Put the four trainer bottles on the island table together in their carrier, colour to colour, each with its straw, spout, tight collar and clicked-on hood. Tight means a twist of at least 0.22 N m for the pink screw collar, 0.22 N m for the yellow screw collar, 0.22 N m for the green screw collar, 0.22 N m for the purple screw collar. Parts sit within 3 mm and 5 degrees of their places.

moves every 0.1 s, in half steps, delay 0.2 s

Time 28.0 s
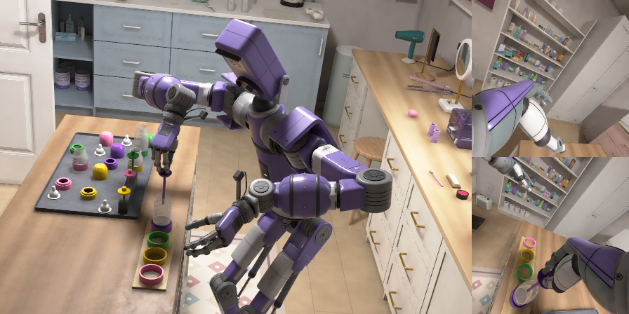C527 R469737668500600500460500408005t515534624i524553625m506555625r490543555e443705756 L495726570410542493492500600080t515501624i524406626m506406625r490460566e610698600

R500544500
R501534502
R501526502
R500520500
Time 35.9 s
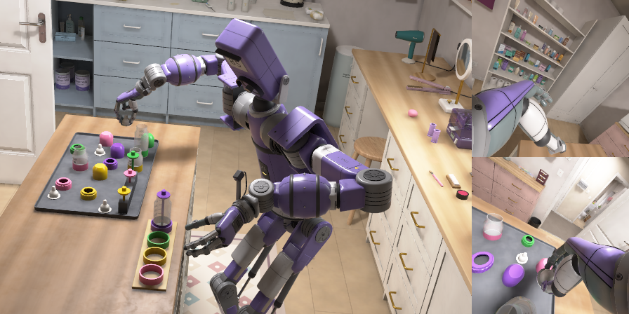C527 R419754797500600500401500517022t515527624i523564626m506564625r490542556e511699828 L495726570409542493492500600080t515501624i524406626m506406625r490460566e610698600

R500470396498470501500e455512490
R501470398497472499500
R505470396499472498500
R509474397500470500500
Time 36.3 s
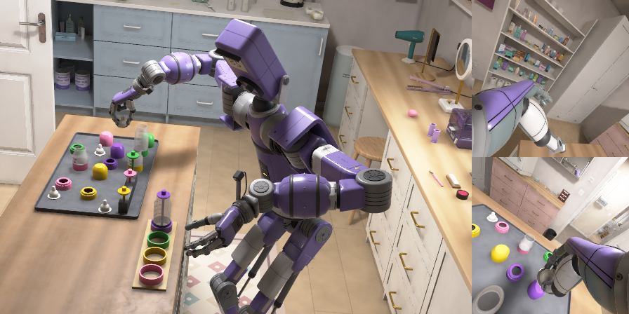C527 R420746772500600500400500491022t515527624i523564626m506564625r490542556e501701826 L495726570410542493492500600080t515501624i524406626m506406625r490460566e610698600

R515478394500470500500
R521482398500472500500
R528486395498474501500
R532488398497474499500
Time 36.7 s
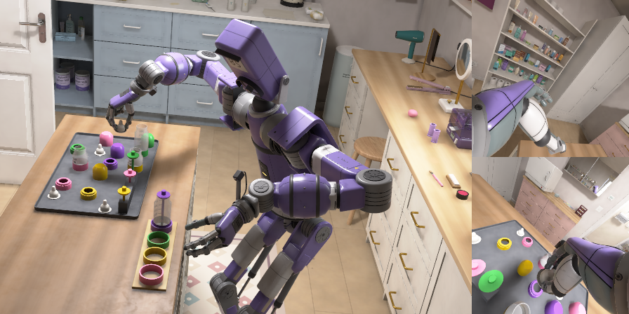C527 R422741752500600501404500472022t515527624i523564626m506564625r490542556e488701821 L495726570410542493492500600080t515501624i524406626m506406625r490460566e610698600

R538490398499472498500
R542494398500470500500
R546496401500468500500
R547498405500468500500t500513497i499493498m501494498r500501500e439504452
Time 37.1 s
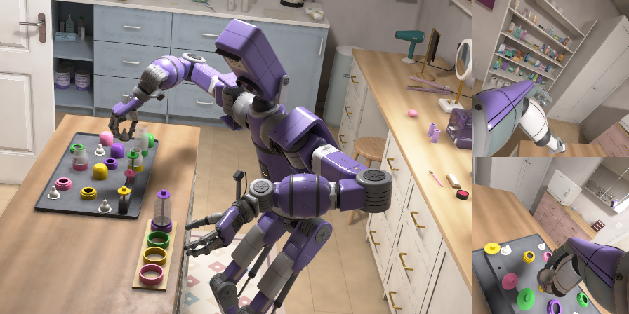C527 R430739730500600500412500453022t515527624i523564626m506564625r490542556e474703813 L495726570410542493492500600080t515501624i524406626m506406625r490460566e610698600

R552502405500468500500
R554502406498470501500
R557504407497472499500
R559506408499472498500
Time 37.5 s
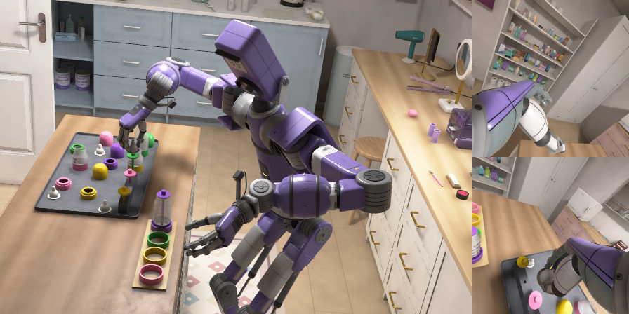C527 R443740707499600500427500432022t514527624i524564626m507564626r490543556e461704800 L495726570410542493492500600080t515501624i524406626m506406625r490460566e610698600

R562508409500472500500
R563510411500472500500
R564510413500472500500e461502406
R560508415498474501500e469502405
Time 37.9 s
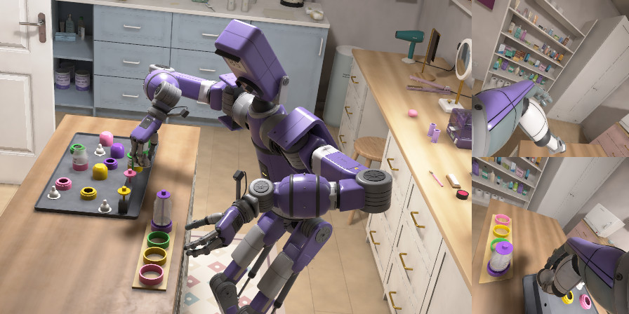C527 R454741689500600500441500419022t514527624i524564626m507564626r490543556e449706781 L495726570410542493492500600080t515501624i524406626m506406625r490460566e610698600

R558508420497476499500e477504408
R552508431499478498500e484506420
R536504451500484500500
R522504469500490500500
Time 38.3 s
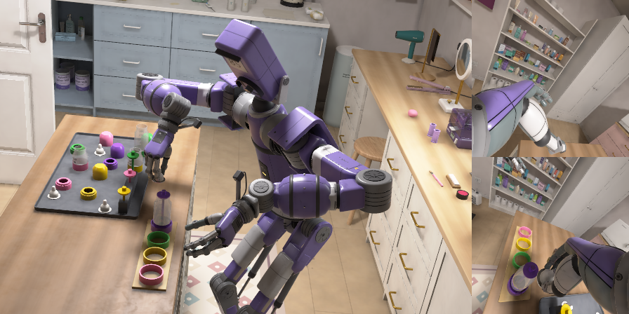C527 R466743672500600500456500410022t514527624i524564626m507564626r490543556e444707761 L495726569410542493492500600080t515501624i524406626m506406625r490460566e610698600

R510502487
hold
hold
Rt502513497m499494497
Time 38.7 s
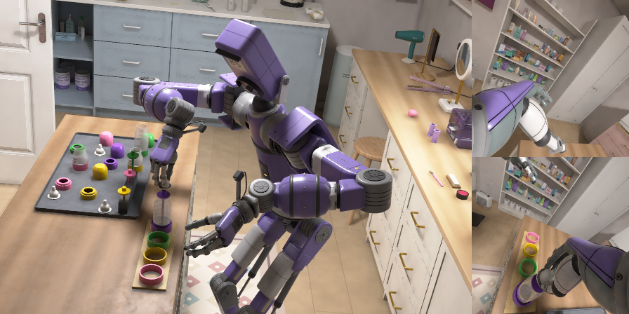C527 R470743668500600500460500408022t514527624i524564626m507564626r490543556e443707756 L495726570410542493492500600080t515501624i524406626m506406625r490460566e610698600

hold
hold
hold
R500512500
R500524500
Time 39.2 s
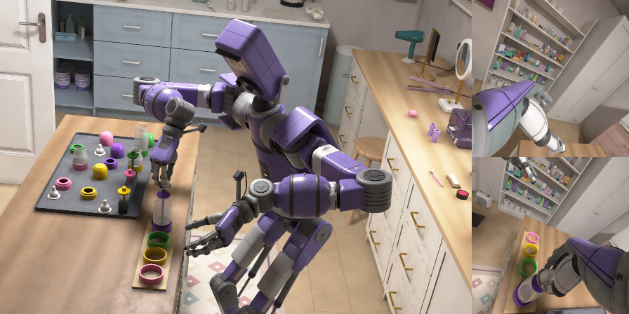C527 R470743668500600500460500408022t514527624i524564626m506564625r490543556e443707756 L495726570410542493492500600080t515501624i524406626m506406625r490460566e610698600

R500528500
R500524500
R500520500
R500518500
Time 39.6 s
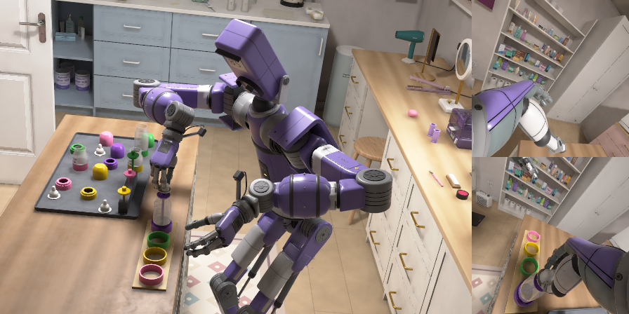C527 R470748668500600500460500408022t514527624i524564626m506564625r490543556e443710757 L495726570410542493492500600080t515501624i524406626m506406625r490460566e610698600

hold
hold
hold
R498498501t501507499i500497499m500497499
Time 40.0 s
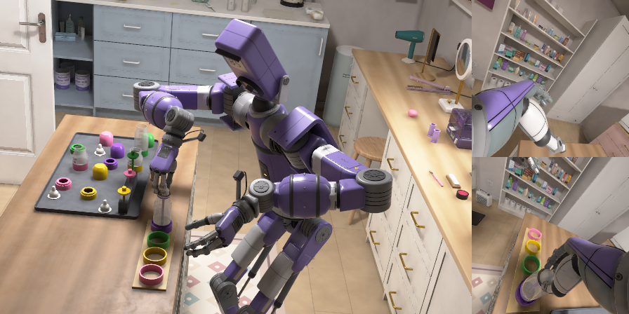C527 R470751668500600500460500408022t514527624i524564626m506564625r490543556e444712757 L495726570410542493492500600080t515501624i524406626m506406625r490460566e610698600

Rt500499500i500499500m500499500
R500498500i500501500m500501500
Rt500499500i500502500m500502500
Rt500499500i500503500m500503500
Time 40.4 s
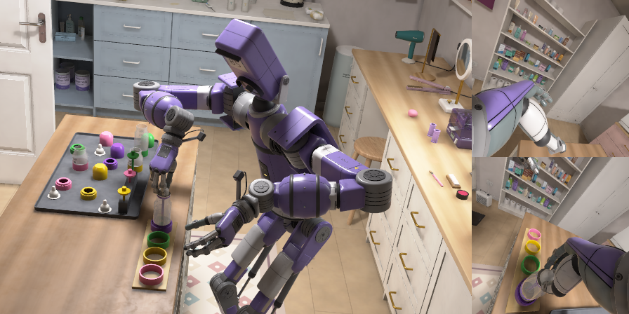C527 R469751668500600500460500408024t514525625i524564626m506564625r490543556e444712757 L495726570410542493492500600080t515501624i524406626m506406625r490460566e610698600

R500496500t500498500i500503500m500503500
R500476500t500492500i500509500m500509500r500498504
R496452506t501488500i500514500m500513500r500499505
R485438526500502500500t501484500i500517500m500517500r500499505e501462528
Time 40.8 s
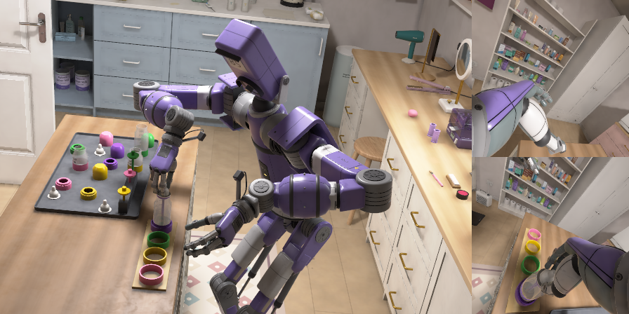C527 R469750668500600500460500408029t514524625i524568626m506568625r490543556e443711757 L495726570410542493492500600080t515501624i524406626m506406625r490460566e610698600

R470434549500506500500t501486500i500515500m500515500r500499505e507458558
R457450570500512500500r500499504e515472583
R449472582500518500500r500499504e523484599
R446488589500520500500
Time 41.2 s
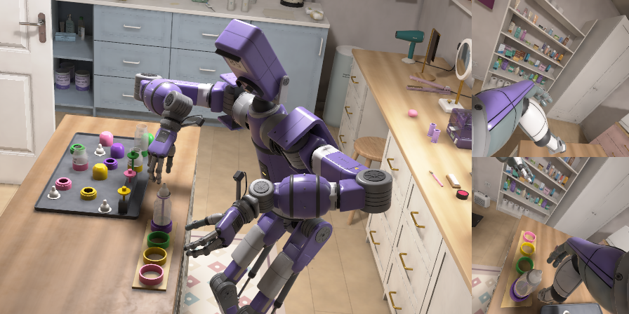C527 R465736675500600500457499410065t515507625i524587626m506586625r490541563e445703768 L495725569409542493492500600080t515501624i524406626m506406625r490460566e610697600

R446496589500518500500
R446502589502516499500
R444506590502516499500
R445512588500516500500
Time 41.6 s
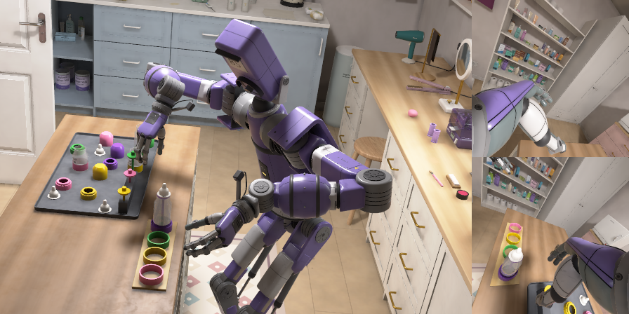C527 R453734695500600499445499416070t515504625i524589626m506589625r490541566e454703791 L495726570409542493492500600080t515501624i524406626m506406625r490460566e610698600

R445516588500516500500
R445522588502516499500
R447528587500516500500
R448534584500516500500
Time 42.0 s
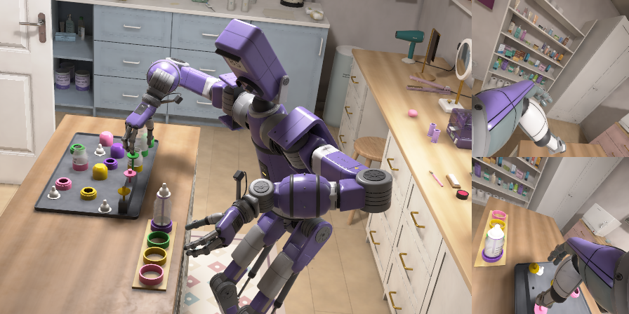C527 R442737714500600499435500424070t515504625i524589626m506589625r490541566e469704808 L495725570409542493492500600080t515501624i524406626m506406625r490460566e610698600

R448538584500516500500
R450540583501516502500
R451544581501516502500
R449548582500516500500e536498520
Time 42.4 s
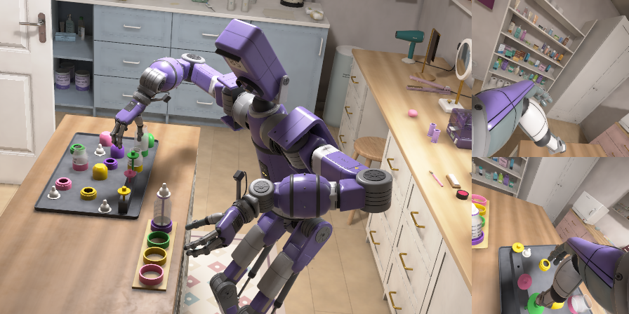C527 R430745733500600499427500432070t515504625i524589626m506589625r490541566e482702818 L495726570409542493492500600080t515501624i524406626m506406625r490460566e610698600

R451548581500514500500
R451550581501514502500
R454556577503516501500
R461562564500514500500
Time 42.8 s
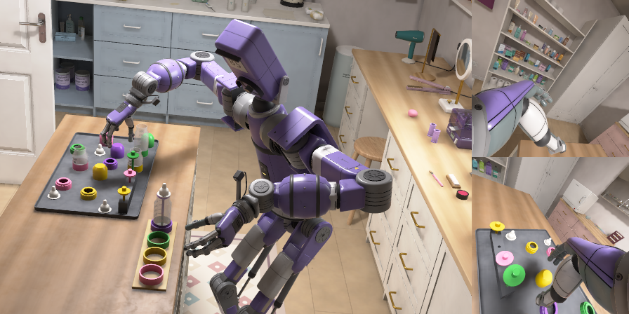C527 R420755751500600499420500440070t515504625i524589626m506589625r490541566e489701821 L495726570409542493492500600080t515501624i524406626m506406625r490460566e610698600

R469568552500510500500
R481562532
R492546512
R499526503
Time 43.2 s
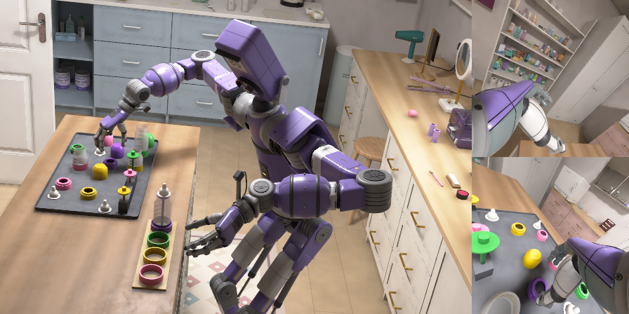C527 R412770764500600500415500448070t515504625i524589626m506589625r490541566e489701821 L495726570410542493492500600080t515501624i524406626m506406625r490460566e610698600

hold
hold
hold
hold
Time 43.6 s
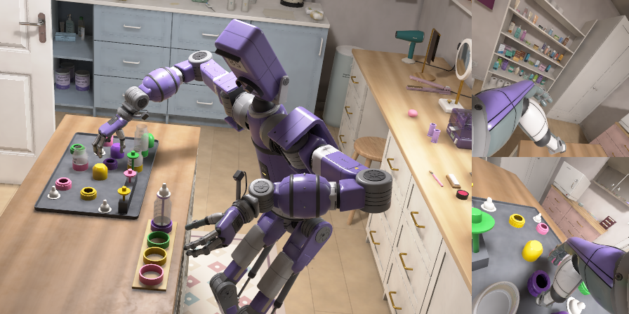C527 R412773765500600500415500448070t515504625i524589626m506589625r490541566e488702821 L495726570409542493492500600080t515501624i524406626m506406625r490460566e610698600

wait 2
R500526500t500504500i500497500m500495500
R500550500
R500554500t500504500m500495500
R500544500t500504500i500497500m500495500
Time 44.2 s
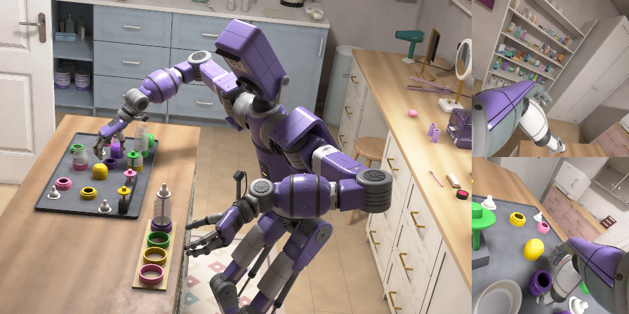C527 R412778765500600500415500448064t515507625i524587626m506585625r490541566e486702820 L495726570410542493492500600080t515501624i524406626m506406625r490460566e610698600

R500524500t500504500i500497500m501495500
Ri500497500m501495500
Rt499504500i500496500m500495500
Rt499504500m500495500
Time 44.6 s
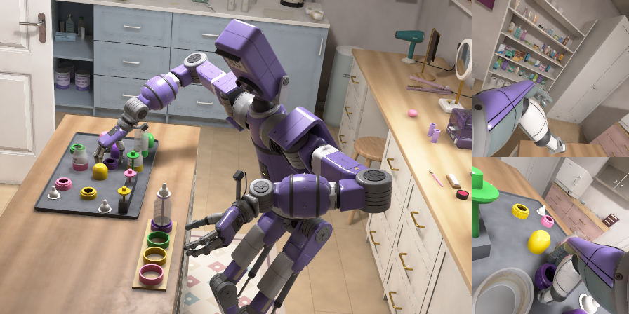C527 R412785765500600500415500448056t516511625i524584626m507580626r490541566e484704819 L495726570410542493492500600080t515501624i524406626m506406625r490460566e610698600

Ri500496500m500498500
Rt500499500i500495500m500500499
Ri500494500
Ri500494500
Ri500493499
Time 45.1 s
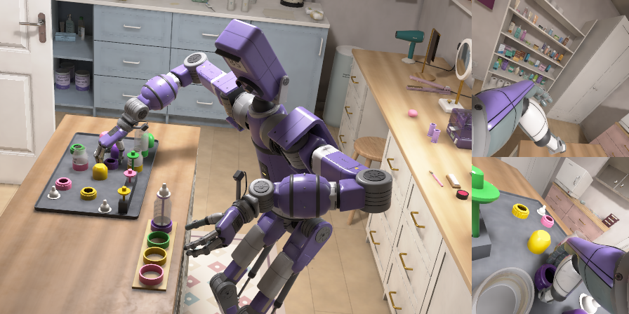C527 R412784765500600500415500448052t515511625i524577626m506578625r490541566e484704819 L495726570410542493492500600080t515501624i524406626m506406625r490460566e610698600

Rt500504499i500498499m500499500
Rt501510499i499497499m500497500r500500499
Rt501516498i499496499m500495499r500500497
R500496500t501514499i499493499m500495499 L499502503500502500500t500499500i500501500m500501500
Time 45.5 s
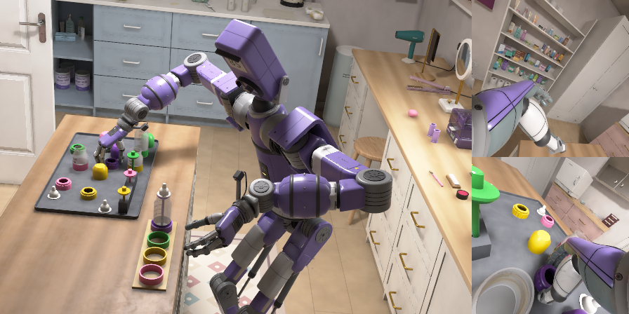C527 R412784765500600500415500448050t515510624i524574625m506577625r490541566e484704819 L495726570410542493492500600080t515501624i524406626m506406625r490460566e610698600

R499474498t501514499i499491499m500493499r500500497 L485514511500510500500
R502448495r500500497 L470526521501520502500
R507428480500498500500e517496510 L460536529502530504500
R513420462500492500500r500500497 L456542535502534506500
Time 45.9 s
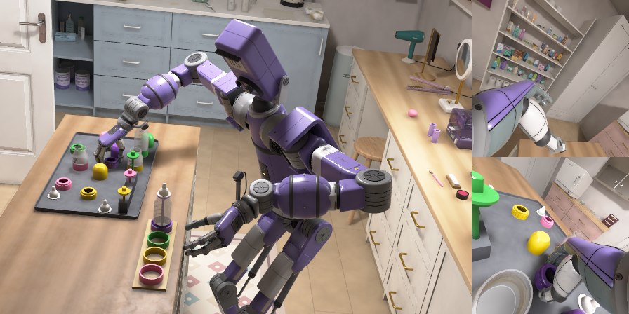C527 R412781764500600500415500448048t515513624i524575625m506576625r490541562e486702820 L492728571409542498497500600078t515500624i524407626m506407625r490460566e608699599

R514430455500480500500 L459540541502536506500
R517444452500468500500r500501497 L462542548502538504500
R519452442500462500500 L468538552502538504500
R521456435499460498500 L472536559502536504500
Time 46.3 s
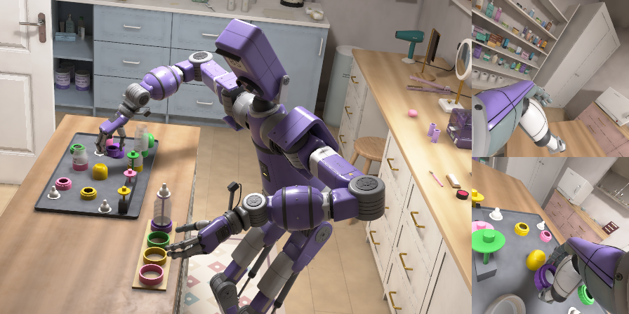C527 R414765757499600500421500439048t515512624i524574626m506576625r490541559e487702820 L483736581410538522523499597078t515500624i524407626m506407625r490460566e604704596

R523456430499460498500r500501498 L478538572502532504500
R523458430500462500500 L482538581502526504500
R523462436500466500500 L491532582503520503500
R521466441500470500500 L497526577503518503500
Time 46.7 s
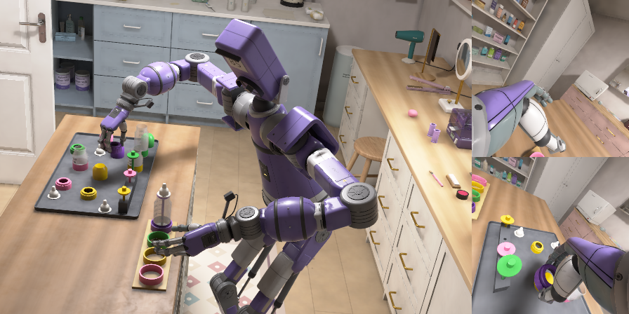C527 R419755742500600500442500418048t515512624i524574626m506576625r490542557e480703817 L478744596418536544547499588078t515500624i524407626m506407625r490460566e600709595

R522468443500470500500 L502524577501518502500
R528468437499466498500 L506526588501520502500
R530468431499464498500 L512524597501520502500e500540506
R532470431500462500500 L515524598502520504500e502548510
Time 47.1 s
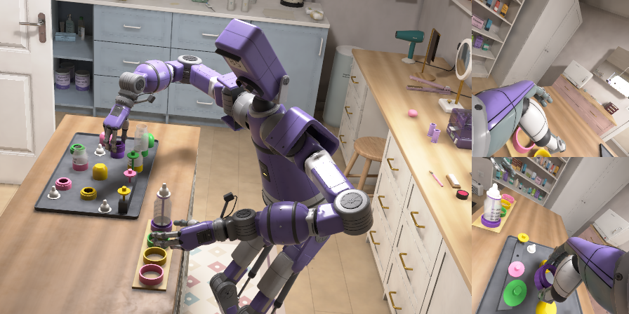C527 R424748729499600500464500407048t515512624i524574626m506576625r490542556e472705811 L478750614424534556559499581078t515500624i524407626m506407625r490460566e598714594

R536472431500462500500 L515524600502520504500e501554513
R540476434500462500500 L513524599501520502500e498562516
R543478432499460498500e458496450 L508530598501518502500e493572520
R546480433499460498500 L499538591501516502500e484578524
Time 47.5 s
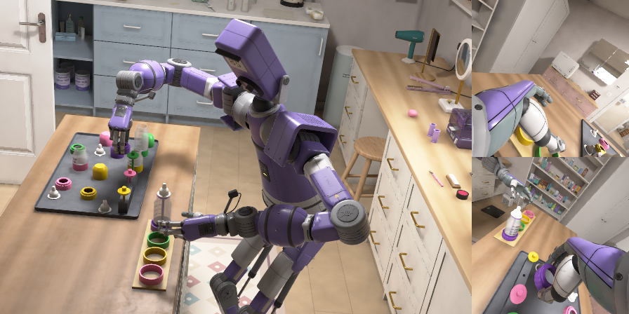C527 R431741714500600500491500400048t515512624i524574626m506576625r490542556e462706802 L481755636433532567570500571078t515500624i524407626m506407625r490460566e598726597

R547484435500462500500 L490542576501512502500e475572523
R548490437500464500500 L486538549e475558519
R550492438500462500500 L485528528
R555494438499462498500 L492514512
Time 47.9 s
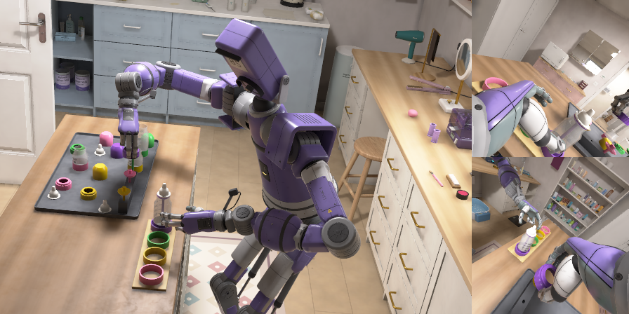C527 R442738700500600500521500402048t515512624i524574626m506576625r490542556e453705789 L481763654439530573577500564078t515500624i524407626m506407625r490460566e594742602

R556496438499462498500
R557498440500462500500e474498431
R557498440498462501500e478496425
R554500443498462501500e481500423
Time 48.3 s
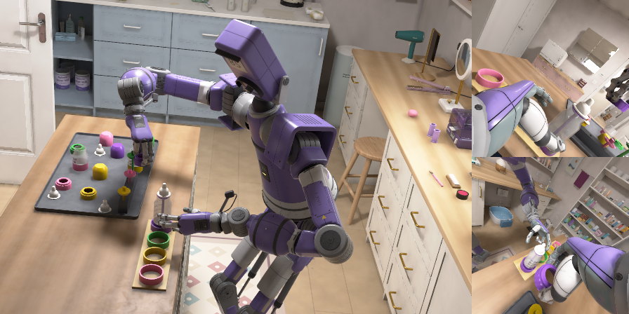C527 R455736684500600500551500414048t515512624i524574626m506576625r490542556e447706774 L479766657439531573577500564078t515500624i524407626m506407625r490460566e592744603

R553502446499462498500e485504422
R546506453500462500500
R538512461500468500500
R529524471500484500500
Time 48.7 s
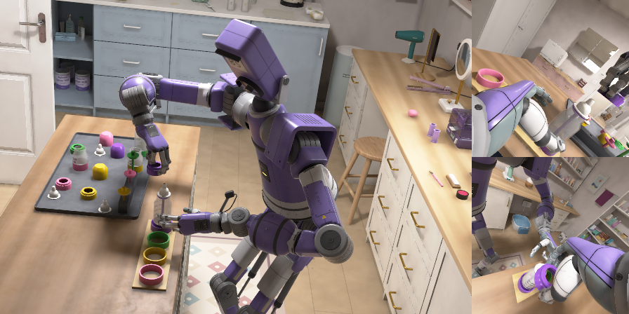C527 R465737674500600500571500429048t515512624i524574626m506576625r490542556e443706758 L479766657439531573577500564078t515500624i524407626m506407625r490460566e593744603

R519526479
hold
R502504499
R500500500
